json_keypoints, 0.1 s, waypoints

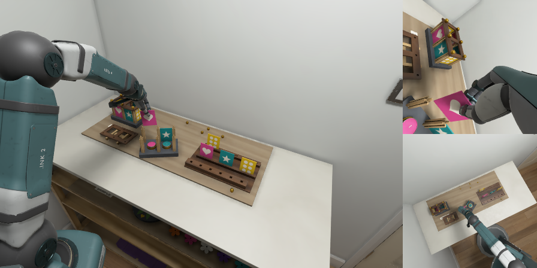R 651 -197 198, 7 -30 -95, 100 4 6, 0, tips 15 40 124, 24 53 125, 7 52 126. Base. Camera -180 -291 724, 78 -14 -62, -14 -99 4
{"arm": {"points": [643.3, -160.7, 312.2, 641.2, -197.0, 197.5, 661.2, -196.2, 198.6], "thumb": [15.1, 39.6, 123.9], "index": [23.6, 53.4, 125.0], "middle": [7.1, 52.2, 125.5]}, "base": [0.0, 0.0, 0.000]}

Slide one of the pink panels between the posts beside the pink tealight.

{"arm": {"points": [643.4, -161.1, 310.9, 641.2, -197.7, 196.2, 661.2, -196.9, 197.3], "thumb": [14.5, 49.6, 120.3], "index": [22.9, 50.4, 123.6], "middle": [5.9, 47.0, 122.8]}, "base": [0.1, 0.0, 0.000]}
